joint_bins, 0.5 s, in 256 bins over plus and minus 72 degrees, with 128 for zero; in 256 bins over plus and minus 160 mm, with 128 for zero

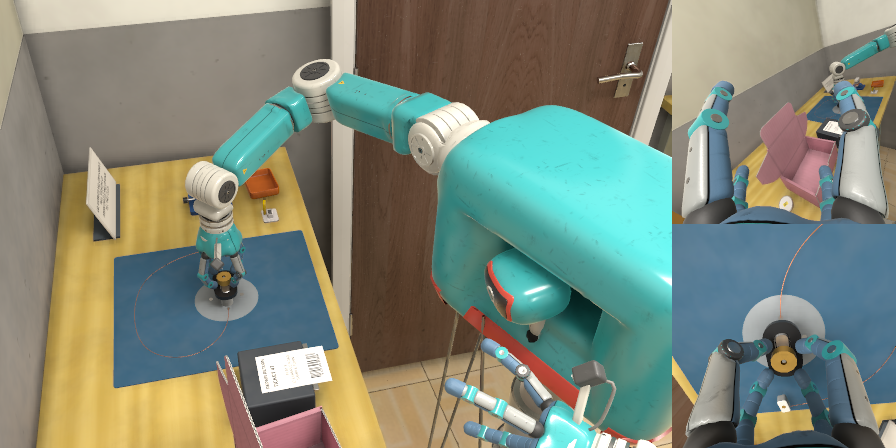R joints -2 84 -13 107 -101 78 -87, 321 -535 59, 0 -1 -100, 26 -97 1, 38, tips 0 -26 123, 26 0 123, 0 26 123, -26 0 123. L joints 25 40 -2 140 -99 54 -68, 370 117 382, 38 -92 -7, -83 -38 42, 126, tips 0 73 123, 73 0 123, 0 -73 123, -73 0 123. Torso joints 515. Base. Camera 752 407 996, -46 -63 -62, -80 59 0

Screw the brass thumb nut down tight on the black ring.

131 131 122 128 130 124 23 79 128 128 128 128 128 128 128 128 128 128 128 128 127 128 128 128 128 128 127 255 128 128 128 128 128 128 128 128 128 128 128 128 130 128 128 128
